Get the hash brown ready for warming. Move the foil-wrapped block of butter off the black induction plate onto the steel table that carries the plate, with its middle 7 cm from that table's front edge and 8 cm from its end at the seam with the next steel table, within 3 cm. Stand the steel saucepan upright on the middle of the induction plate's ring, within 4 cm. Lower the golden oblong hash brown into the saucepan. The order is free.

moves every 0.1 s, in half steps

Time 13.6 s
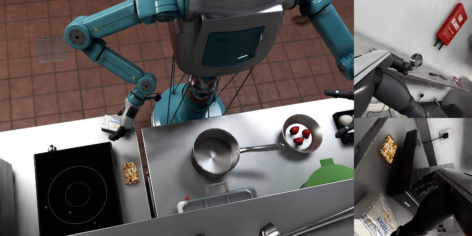C568 R470840374448586499486490402095t515492624i521601625m504602625e440773433 L617709344402516491493514599096t515512623i521394624m504394625e672765414

R523510408506476470500t500496499i500505499
R522512406506476470500t500498500
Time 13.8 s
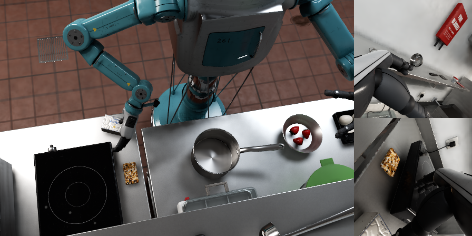C568 R473842364457590497494494400096t515489623i521605624m504606625e440771430 L617709344402516491493514599096t515512623i521394624m504394625e672765414

R522512404506474470500
R522510406506474470500
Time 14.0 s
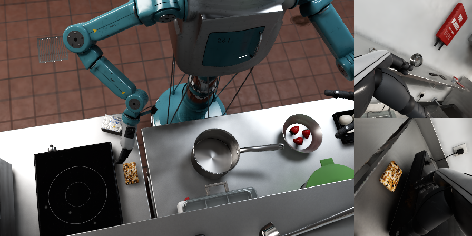C568 R476843354467594497502497400096t515487623i521606624m504606625e441771427 L617709344402516491493514599096t515512623i521394624m504394625e672765414

R521510410507476472500
R521510419505478475500
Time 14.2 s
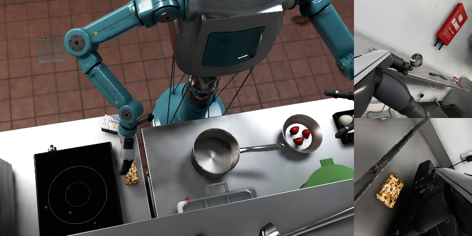C568 R478844344477597497511500401096t515488623i521606624m504606625e442773423 L617709344402516491493514599096t515512623i521394624m504394625e672765414

R516506436502482479500
R510504457501488485500
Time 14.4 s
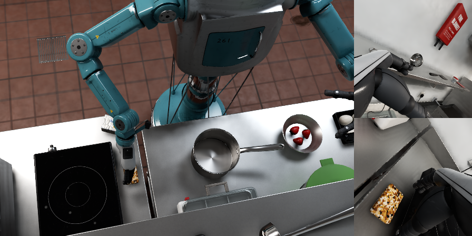C568 R481845337485599497518500402096t515488623i521606624m504606625e444774419 L617709344402516491493514599096t515512623i521394624m504394625e672765414

R504502479
hold
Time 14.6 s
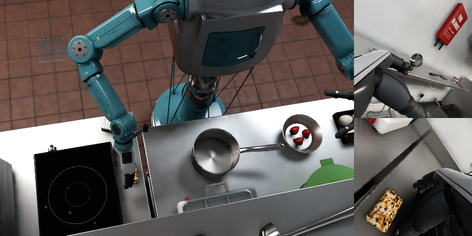C568 R481845334488599497520500402096t515488623i521606624m504606625e445775418 L617709344402516491493514599096t515512623i521394624m504394625e672765414

R500500500
hold
R500502500
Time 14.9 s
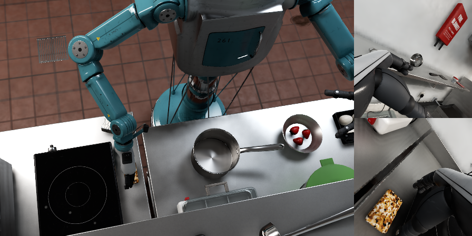C568 R481845334488599497520500402096t515488623i521606624m504606625e445775418 L617709344402516491493514599096t515512623i521394624m504394625e672765414

R504516501
R509530504
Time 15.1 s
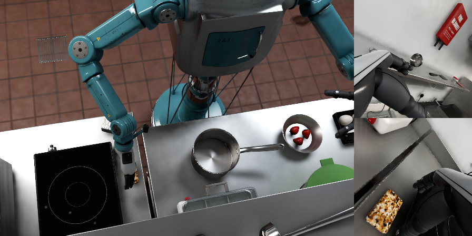C568 R482847334488599497520500402096t515488623i521606624m504606625e446776418 L617709344402516491493514599096t515512623i521394624m504394625e672765414

R511542506502498500500
R513546504
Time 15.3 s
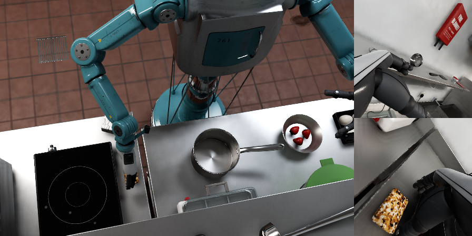C568 R483851335488599498520500402096t515488623i521606624m504606625e447778418 L617709344402516491493514599096t515512623i521394624m504394625e672765414

R509544502
R505538503
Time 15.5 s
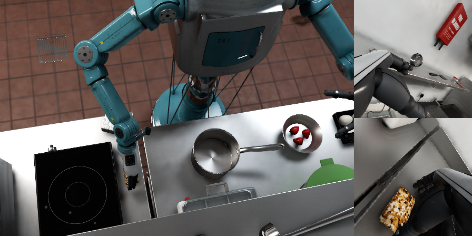C568 R484856335488599498521501402096t515488623i521606624m504606625e449782418 L617709344402516491493514599096t515512623i521394624m504394625e672765414

R502530502
R502520500
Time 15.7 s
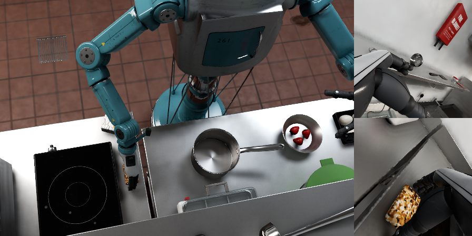C568 R484859336488599498521501402096t515488623i521606624m504606625e451783418 L617709344402516491493514599096t515512623i521394624m504394625e672765414

R500510500
hold
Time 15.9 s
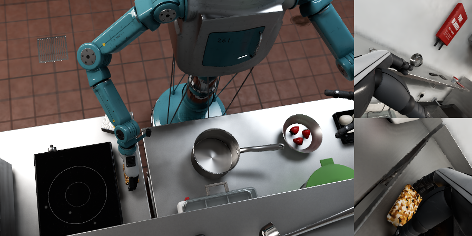C568 R484860335488599497521500402096t515488623i521606624m504606625e451784418 L617709344402516491493514599096t515512623i521394624m504394625e672765414

R500504502500500500500
R500502500
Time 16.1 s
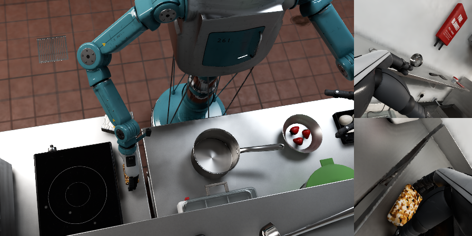C568 R484860335488599497521500402096t515488623i521606624m504606625e451784419 L617709344402516491493514599096t515512623i521394624m504394625e672765414

Rt500503501i500497501m500496500
R500502500t500505501i500495501m500494500
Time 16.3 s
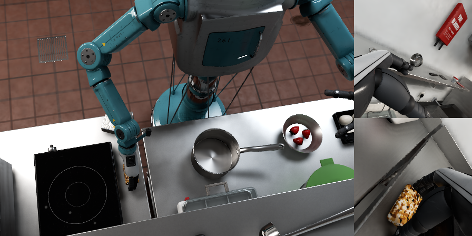C568 R484860335488599497521499402096t515488623i521606624m504606625e451784419 L617709344402516491493514599096t515512623i521394624m504394625e672765414

hold
Rt500505501i500493501m500494501
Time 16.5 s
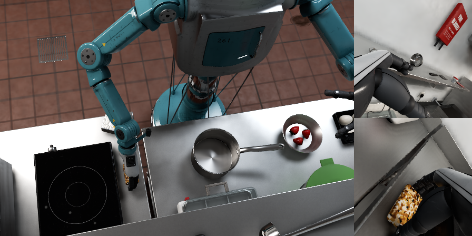C568 R484860335488599497521499402096t515492624i521602625m504603625e451784418 L617709344402516491493514599096t515512623i521394624m504394625e672765414

Rt500507501i500493501m500494501
Rt500506500m500494500
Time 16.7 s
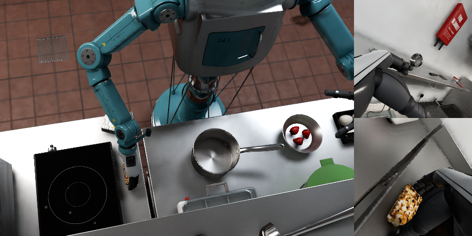C568 R484860335488599497521499402090t515494624i521600625m504600625e451784418 L617709344402516491493514599096t515512623i521394624m504394625e672765414

Rt500505500i500494500m500495500
Rt500504500m500495500
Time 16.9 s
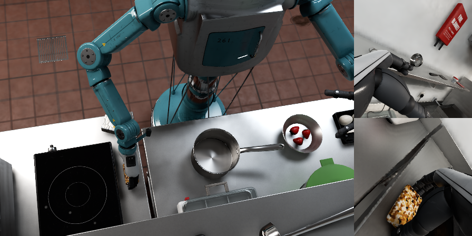C568 R484860335488599497521499402084t515498624i521598625m504596625e451784418 L617709344402516491493514599096t515512623i521394624m504394625e672765414

Rt500506500i500494500m500499500
Rt500501500i500493500
Ri500493501
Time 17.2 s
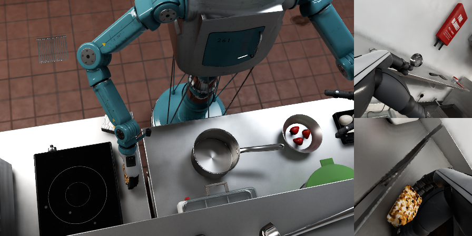C568 R484860335488599497521499402082t515499624i521596625m504596625e451784418 L617709344402516491493514599096t515512623i521394624m504394625e672765414

Rt500505501i500496501m500498500
Rt500511501i500493501m500497500
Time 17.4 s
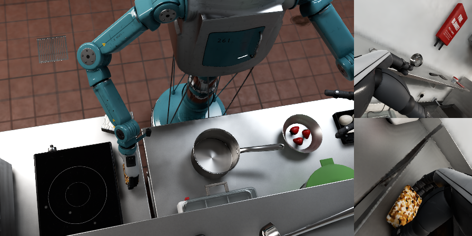C568 R484860335488599497521499402082t515499624i521595625m504595625e451784418 L617709344402516491493514599096t515512623i521394624m504394625e672765414

Rt501516501i500490501m500495500
R498502502t501516501i500489501
R498484502m500495500
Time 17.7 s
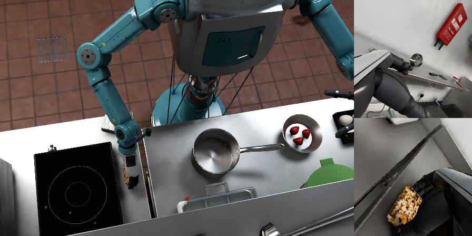C568 R484860335488599497521499402079t515501625i521594625m504595625e451784418 L617709344402516491493514599096t515512623i521394624m504394625e672765414

R500458500i500489501m500494500e481470496
R500424498
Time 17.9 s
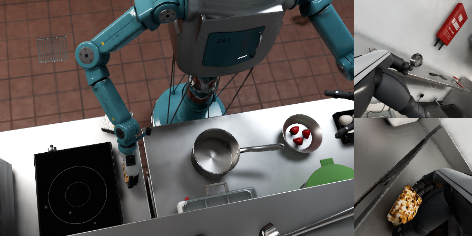C568 R484856335488599497521500402077t515502625i521593625m504594625e449781418 L616709344402516491493514599096t515512623i521394624m504394625e672765414

R502402500
R509394502500498500500
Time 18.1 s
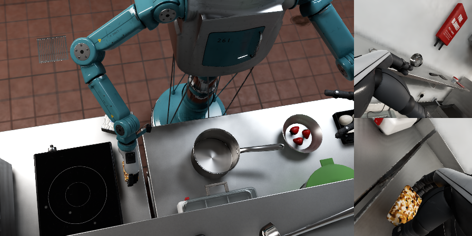C568 R484846335488599497521500402076t515502625i521593625m504594625e446775418 L617709344402516491493514599096t515512623i521394624m504394625e672765414

R519398504502494500500
R543412510502488500500
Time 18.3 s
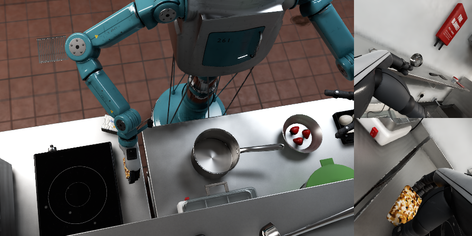C568 R486835336488599497522500403076t515502625i521593625m504593625e443770417 L617709344402516491493514599096t515512623i521394624m504394625e672765414

R568430515500482500500
R589458519500478500500
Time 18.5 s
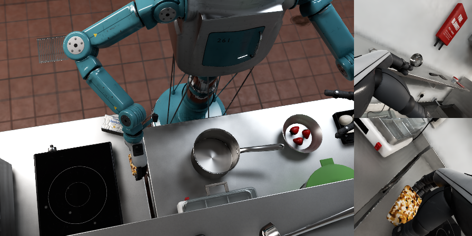C568 R493827337488599496529500404076t515502625i521593625m504593625e443768416 L616709344402516491493514599096t515512623i521394624m504394625e672765414

R602482521500474500500
R606494522502472500500
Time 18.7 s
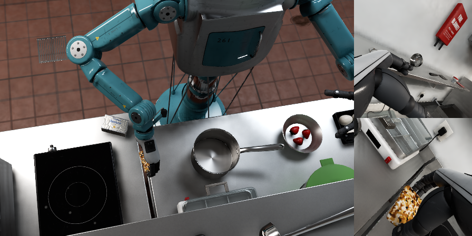C568 R504825340488599495537500407076t515502625i521593625m504593625e446772413 L617709344402516491493514599096t515512623i521394624m504394625e672765414

R606498520502472498500
R606500522500472498500
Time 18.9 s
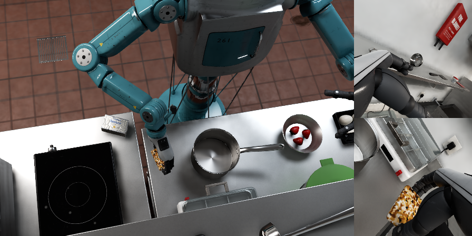C568 R515825342489599495547500412076t515502625i521593625m504593625e450777410 L616709344402516491493514599096t515512623i521394624m504394625e672765414

R606500522500472500500
R606500522500472500500
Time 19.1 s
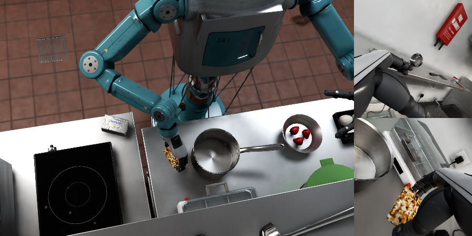C568 R526825345490599493556500417076t515502625i521593625m504593625e456782407 L616709344402516491493514599096t515512623i521394624m504394625e672765414

R606500522500474498500
R604500523500474498500
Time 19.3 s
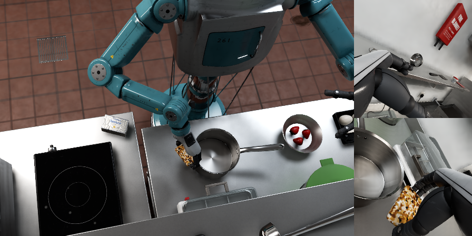C568 R538825347491599492564500423076t515502625i521593625m504593625e463787403 L617709344402516491493514599096t515512623i521394624m504394625e672765414

R602500523500474500500
R598500522500474500500
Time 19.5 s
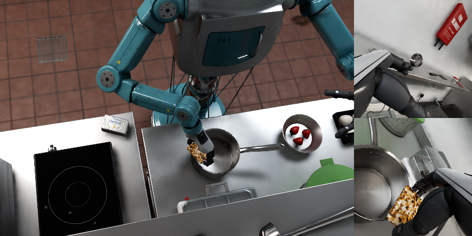C568 R549825349491599491571500429076t515502625i521593625m504593625e470790400 L616709344402516491493514599096t515512623i521394624m504394625e672765414

R589500519500476500500
R566498514500482498500
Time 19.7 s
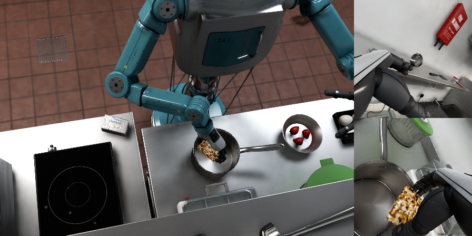C568 R559825351492599491577500436076t515502625i521593625m504593625e477792397 L617709344402516491493514599096t515512623i521394624m504394625e672765414

R543498510500490498500
R522500506
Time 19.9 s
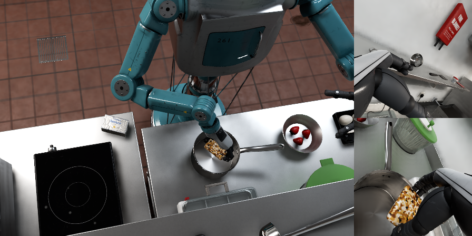C568 R564825353493599490580500439076t515502625i521593625m504593625e481793395 L617709344402516491493514599096t515512623i521394624m504394625e672765414

R506500501500498500500
hold
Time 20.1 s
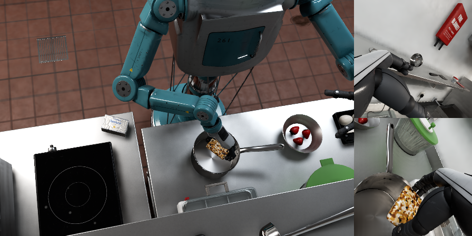C568 R565825353493599490580500440076t515502625i521593625m504593625e482793395 L617709344402516491493514599096t515512623i521394624m504394625e672765414

hold
R500518500e496500501
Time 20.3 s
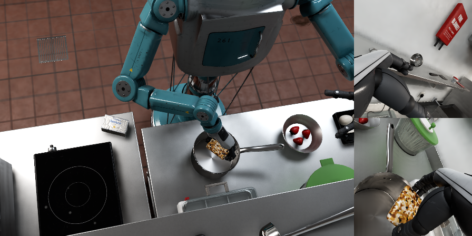C568 R564825353493599490580500440076t515502625i521593625m504593625e482793395 L617709344402516491493514599096t515512623i521394624m504394625e672765414

R500538500
R500556500
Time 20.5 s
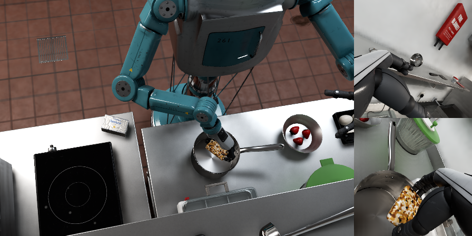C568 R564829353493599490580500440076t515502625i521593625m504593625e481793396 L617709344402516491493514599096t515512623i521394624m504394625e672765414

R498566500
R498572502
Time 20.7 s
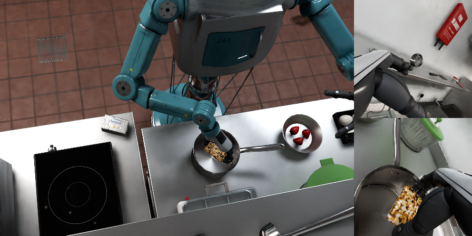C568 R564835353493599490580500440076t515502625i521593625m504593625e481795398 L617709344402516491493514599096t515512623i521394624m504394625e672765414

R500572502
R500572500
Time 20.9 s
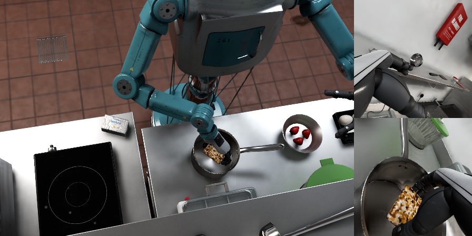C568 R564843353493599490580500440076t515502625i521593625m504593625e482797400 L617709344402516491493514599096t515512623i521394624m504394625e672765414

R498570500
R498560502
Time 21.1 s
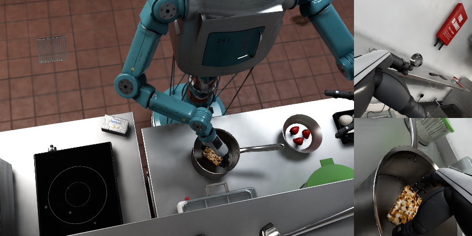C568 R564851353493599490580500440076t515502625i521593625m504593625e483799402 L617709344402516491493514599096t515512623i521394624m504394625e672765414

R500548500
R500534500
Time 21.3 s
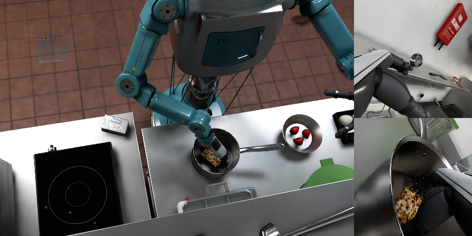C568 R564856353493599490580500440076t515502625i521593625m504593625e484800404 L616709344402516491493514599096t515512623i521394624m504394625e672765414

R500520500
R500508500
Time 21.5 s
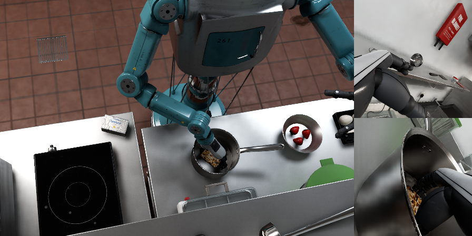C568 R564858353493599490580500440076t515501625i521593625m504593625e484801404 L617709344402516491493514599096t515512623i521394624m504394625e672765414

hold
hold
Rt500510500i500494500m500497500
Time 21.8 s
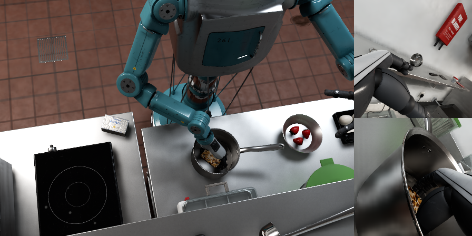C568 R564858353493599490580499440076t515501625i521592625m504593625e484801404 L617709344402516491493514599096t515512623i521394624m504394625e672765414

Rt500503500i500498500m500499500
Rt500499500i500501500m500501500
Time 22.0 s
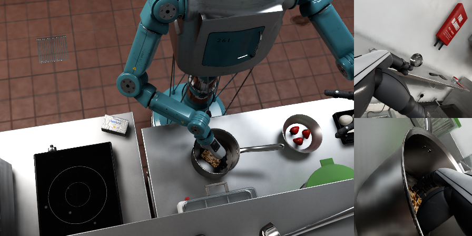C568 R564859353493599490580499440077t515501624i521593625m504593625e484801404 L617709344402516491493514599096t515512623i521394624m504394625e672765414

Rt500499500i500501500m500502500
Rt500499500i500502500m500502500
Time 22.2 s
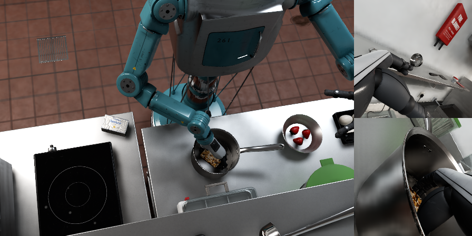C568 R564859353493599490580499440081t515499624i521594625m504595625e484801404 L616709344402516491493514599096t515512623i521394624m504394625e672765414

Rt500499500i500503500m500503500
R500504500t500495500i500507500m500505500
Rt500493500i500507500m500506500
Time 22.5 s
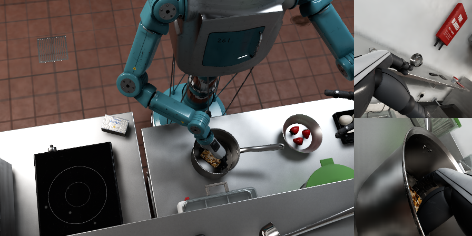C568 R564859353493599490580499440085t515497624i521597625m504597625e484801404 L617709344402516491493514599096t515512623i521394624m504394625e672765414

Rt501493499i500506500
Rt501495499m500503500
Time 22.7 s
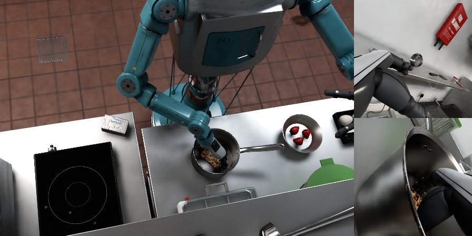C568 R564859353493599490580499440094t515492624i521603625m504600625e484801404 L617709344402516491493514599096t515512623i521394624m504394625e672765414

R498500500i500499500m500503500
R498484500t500499500
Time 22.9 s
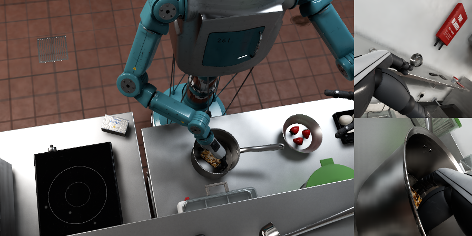C568 R564859353493599490580499440096t515489623i521603625m504601625e484801404 L617709344402516491493514599096t515512623i521394624m504394625e672765414

R500464500t500502501
R502438498m501500500
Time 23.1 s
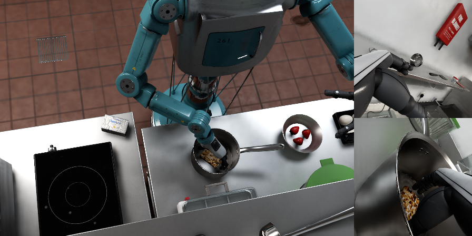C568 R564855353493599490580500440096t515490624i521601625m504603625e483800404 L617709344402516491493514599096t515512623i521394624m504394625e672765414

R500420498m500499500
R500412500m500499500
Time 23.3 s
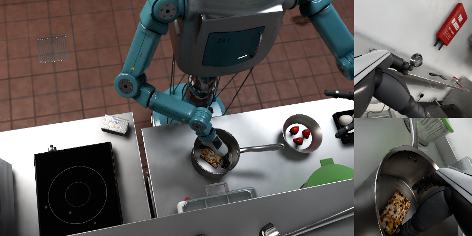C568 R564847353493599490580500440096t515491624i521601625m504603625e482798402 L617709344402516491493514599096t515512623i521394624m504394625e672765414

R500412500
R500418500
